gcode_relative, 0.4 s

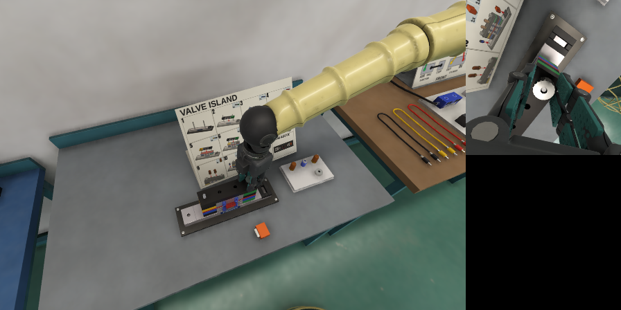R 639 -311 987, 1 1 -100, -93 36 0, 32. Base. Camera 527 -21 1544, 30 -49 -82, -85 -53 2

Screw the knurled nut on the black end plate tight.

G91 G1 X-0.3 Y-0.8 Z0.1 A-0.5 B0.0 C32.9 S32.3
